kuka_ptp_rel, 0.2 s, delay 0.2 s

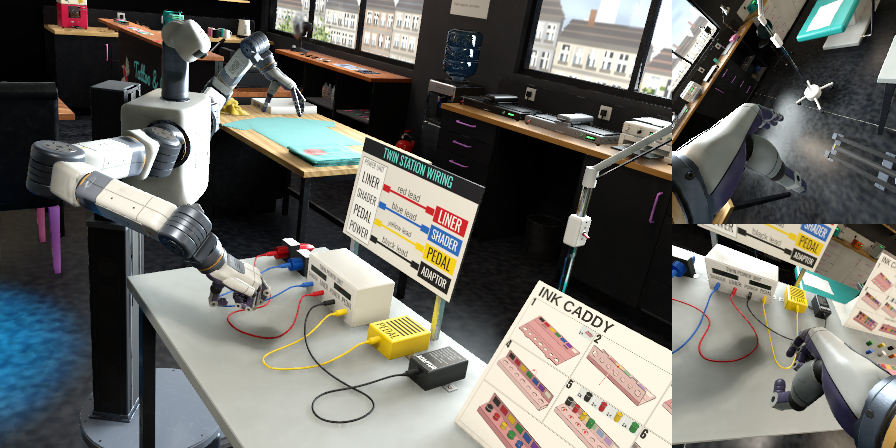R joints 70 110 -78 88 133 -63 -44, 353 -599 116, -7 24 -97, 96 27 0, 24, tips 17 20 106, 16 74 107, 6 44 74, -10 40 66, -22 39 60. L joints 96 98 -40 135 107 -101 41, 300 360 322, 0 0 -100, -100 0 0, 96, tips 15 12 123, 21 -106 124, 4 -106 125, -13 -107 122, -28 -104 102. Torso joints 682. Base. Camera 536 -1699 726, -1 94 -35, 99 5 11

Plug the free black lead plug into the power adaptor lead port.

END
